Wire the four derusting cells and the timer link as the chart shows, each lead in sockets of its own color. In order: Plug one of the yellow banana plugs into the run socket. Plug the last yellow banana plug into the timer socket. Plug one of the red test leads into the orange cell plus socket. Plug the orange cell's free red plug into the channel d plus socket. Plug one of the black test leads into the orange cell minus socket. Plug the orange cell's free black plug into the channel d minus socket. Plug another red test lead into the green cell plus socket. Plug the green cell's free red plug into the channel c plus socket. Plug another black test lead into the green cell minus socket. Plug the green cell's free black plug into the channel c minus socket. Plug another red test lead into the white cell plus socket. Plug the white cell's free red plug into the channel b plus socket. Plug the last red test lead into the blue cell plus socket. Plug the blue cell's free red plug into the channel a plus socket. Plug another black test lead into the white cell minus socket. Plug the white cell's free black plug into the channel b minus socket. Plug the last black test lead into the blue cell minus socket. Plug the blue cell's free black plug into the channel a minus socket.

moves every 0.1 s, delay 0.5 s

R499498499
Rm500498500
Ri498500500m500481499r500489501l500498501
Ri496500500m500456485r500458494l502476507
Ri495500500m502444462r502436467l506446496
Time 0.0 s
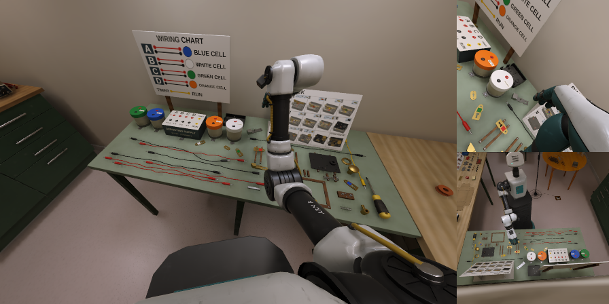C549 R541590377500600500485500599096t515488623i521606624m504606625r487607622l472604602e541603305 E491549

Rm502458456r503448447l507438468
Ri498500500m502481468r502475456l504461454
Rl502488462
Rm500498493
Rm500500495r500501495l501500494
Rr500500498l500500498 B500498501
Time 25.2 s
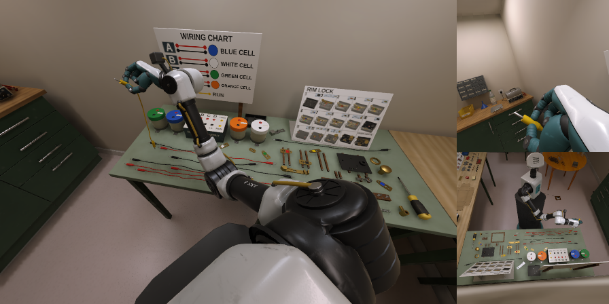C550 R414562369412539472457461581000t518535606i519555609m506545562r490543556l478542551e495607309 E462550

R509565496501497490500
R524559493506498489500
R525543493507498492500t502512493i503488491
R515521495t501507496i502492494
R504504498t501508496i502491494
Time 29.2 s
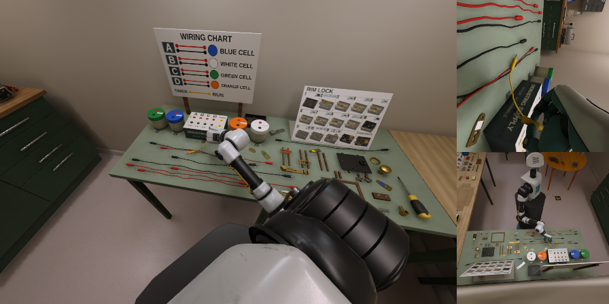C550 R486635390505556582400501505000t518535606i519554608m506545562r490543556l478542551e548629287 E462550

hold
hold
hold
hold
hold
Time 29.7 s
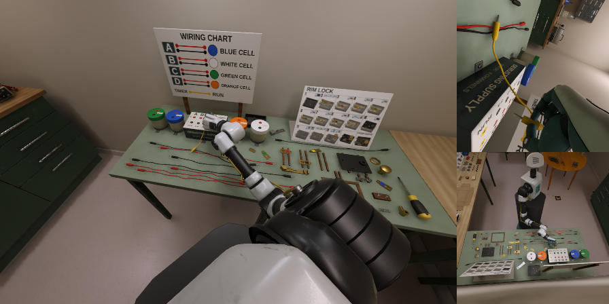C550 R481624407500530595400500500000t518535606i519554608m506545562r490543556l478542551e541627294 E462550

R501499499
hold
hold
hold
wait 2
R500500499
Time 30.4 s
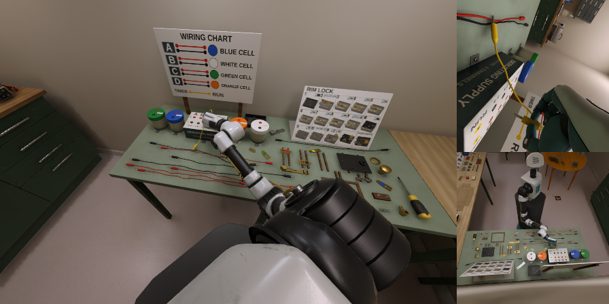C550 R480623408501527596400500501000t518535606i519554608m506545562r490543556l478542551e540627295 E462550

R501509500
R502519501
R505522505
R508518508501499500500
R512511513
R514506515
R514501515
R512500513
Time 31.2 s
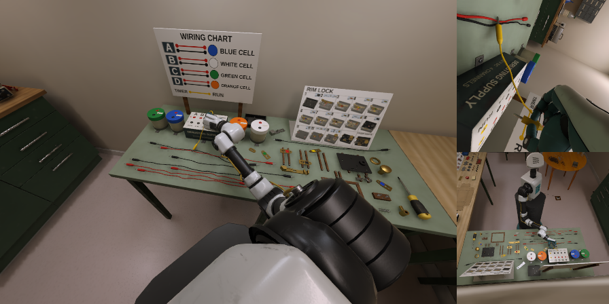C550 R481627409501528596400500501000t518535606i519554608m506545562r490543556l478542551e540627294 E462550

R507502507
R502505502
R500504499
hold
hold
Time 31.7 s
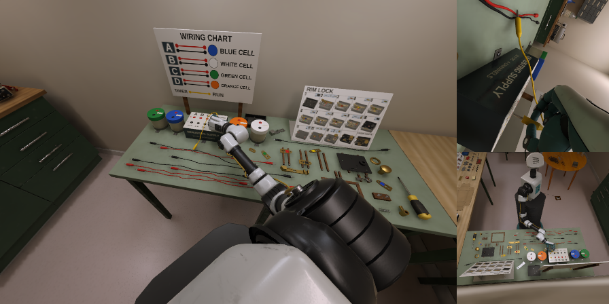C550 R486633415500527596400500500000t518535606i519554608m506545562r490543556l478542551e544625298 E462550

hold
hold
R499501499t502519489i505482486
R499504499t502520488i505481485
R499508498
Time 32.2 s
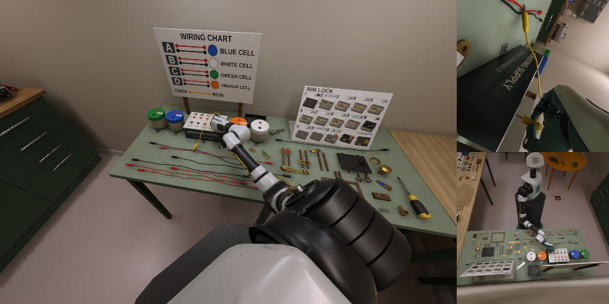C550 R488635417500527596400500500000t518535606i519554608m506545562r490543556l478542551e545624299 E462550

R500513497
R500517497
R500517497
R501518497
R501517497
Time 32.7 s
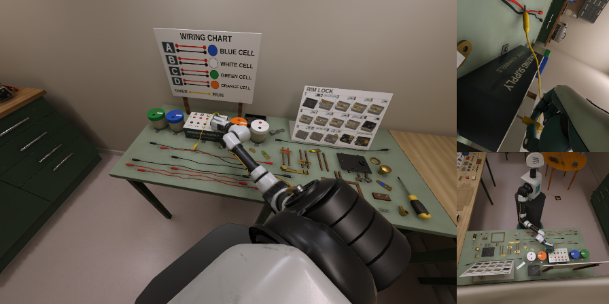C550 R488636417500527596400500500000t518535606i519555608m506545562r490543556l478542551e545624299 E462550

R500511497499500499500
hold
hold
R500507498t505515491i504484488
R500504498t501505498i501494497
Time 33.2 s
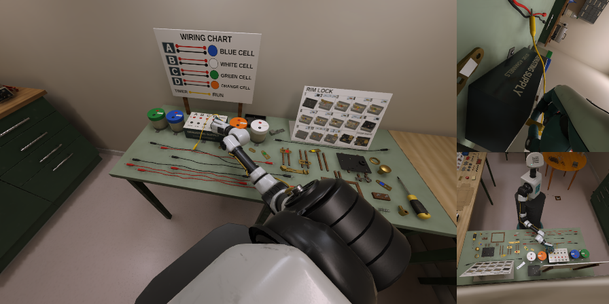C550 R488640417500526597400500500000t515535606i519555609m506545562r490543556l478542551e544624299 E462550

R500502499t500499500i500501500
R500500499t500497500i500503500
R500498499t500494500i499505499
R499494499t502494501i499508499m500499505r500498504l500499501
R499486499t502499500i499506499m500499506l500498503
R499477500i500502500m500501507r500498507l501498505
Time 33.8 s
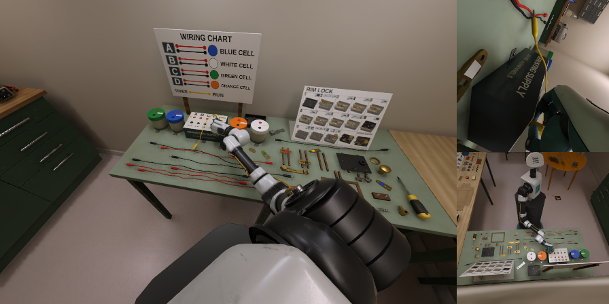C550 R488640417500526597400500500000t515535606i519555609m506545562r490543556l478542551e544624299 E462550

R500471500500500500500t501503500i500499500m500500506r500500504l501498506
R500472500t501502500m500500505r500500503
R500481500t501501500m500499504r500500502l500500503
Rr500500502
Rr500500502l501500502
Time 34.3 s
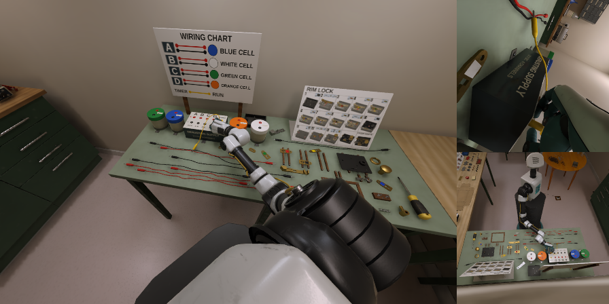C550 R488639417500527596400500500009t516529607i518563608m506544566r490542558l477541552e544624298 E462550

hold
Rr500499501
Rt499488501i498512499r500499501
R499497499t499487500
R499496497
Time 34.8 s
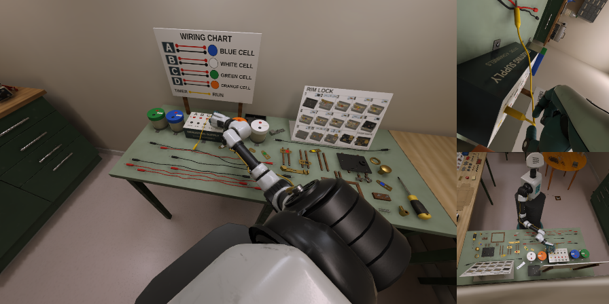C550 R489630417500527596400500500006t517532606i518562608m506543573r490541564l478540558e546623300 E462550

R499496494i500504500
R499496488
R500496480i500501500
R500494471
R500492461
R496493463495503504500
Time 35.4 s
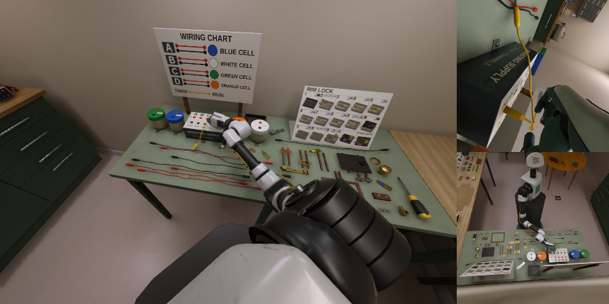C550 R488630417500527596400500500023t516521607i516573607m506543574r490540566l479539560e546623300 E462550

R489500474486507511500
R481507486477511519500
R476512491471514523500
R473515491468516524500
R472516490467518524500
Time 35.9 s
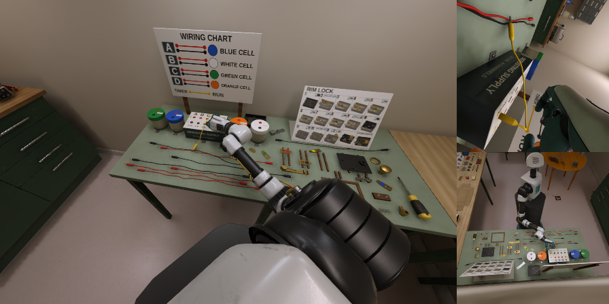C550 R488628407500527596400500500025t516519606i516575607m506544574r490540566l479539560e550626293 E462550

R471516490467519524500
R471517489467520523500
R471517489467521521500
R472518489467523519500
R473518490468523518500
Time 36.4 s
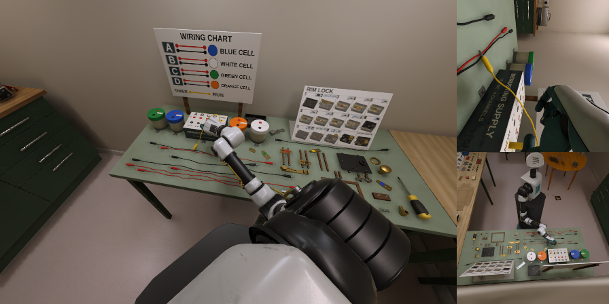C550 R480633398503560580405476522025t516519606i516575607m506544574r490540566l479539560e539629289 E462550

R477517492471523516500
R480515495473522514500
R485513497477520512500
R489511499481517510500
R493509500485514508500
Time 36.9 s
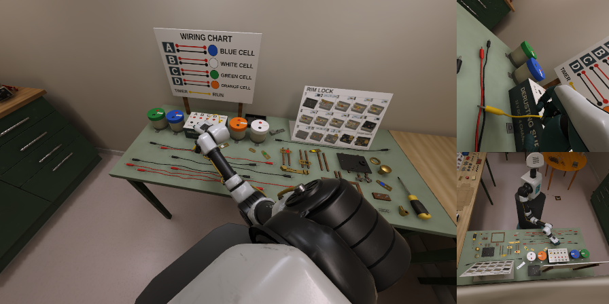C550 R467643392494593536432470566025t516519606i516575607m506544574r490540566l479539560e522627292 E462550

R495505501490510506500
R498502500495505503500
hold
hold
hold
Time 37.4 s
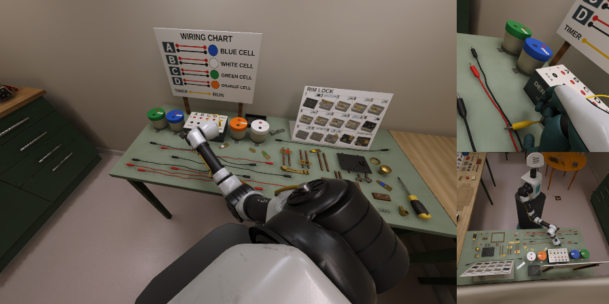C550 R457652389479598500464492593025t516519606i516575607m506544574r490540566l479539560e513623296 E462550

hold
R498510501500495500500t500504500i500495500
R496521504500492499500
R498525504500493499500
R500518501i500496500
R501510499
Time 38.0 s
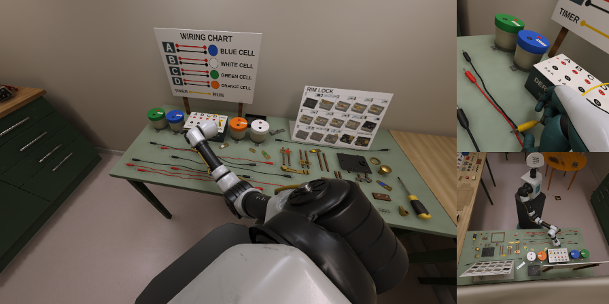C550 R456654389473596493473500596025t516519606i516575607m506544574r490540566l479539560e512622298 E462550

R500505498t500502500i500498500
Rt500501500i500498500
Rt501506498i501493497m500500498r500500498l500500498
Rt500501499i500498499m499500500r500500501l500499500
Rt501500501i500502501m500500501r500500501
